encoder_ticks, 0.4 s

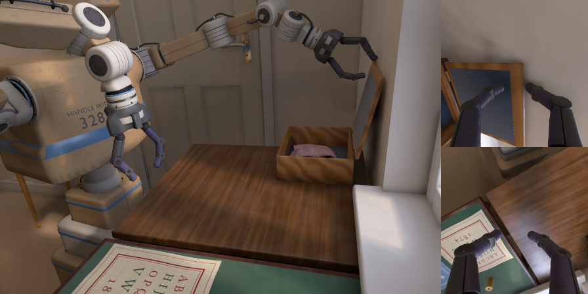R joints 139 25 -111 119 -66 30 115, 359 -172 150, 7 6 -100, 36 93 8, 46, tips 0 -31 146, 0 31 146. L joints 112 19 -95 38 -48 -16 -69, 766 325 271, 86 11 -50, 50 6 86, 37, tips 0 27 146, 0 -26 147. Torso joints 330. Base. Camera 816 -663 457, -43 81 -39, 90 43 -10
3628,2336,788,3398,1294,2384,3359,46,0,-31,146,0,31,146,3326,2266,963,2484,1502,1871,1263,37,0,27,146,0,-26,147,330,0,0,2048

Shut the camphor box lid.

3626,2335,786,3392,1294,2385,3354,46,0,-31,146,0,31,146,3304,2273,959,2498,1525,1860,1266,37,0,27,146,0,-26,147,330,0,0,2048
